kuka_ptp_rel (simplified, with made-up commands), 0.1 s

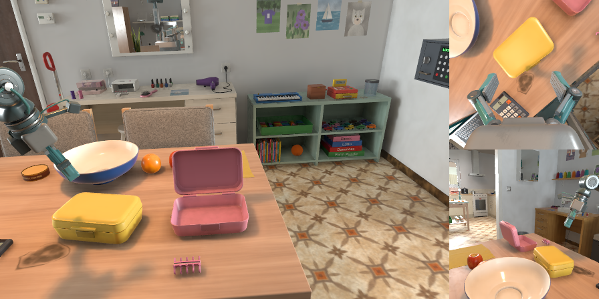R joints 30 97 47 43 0 -75 19, 595 -318 221, 32 -19 -93, -74 -66 -12, 95. Torso joints 627. Base. Camera -34 -670 524, 91 -4 -40, -6 -100 -4

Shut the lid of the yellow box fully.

END
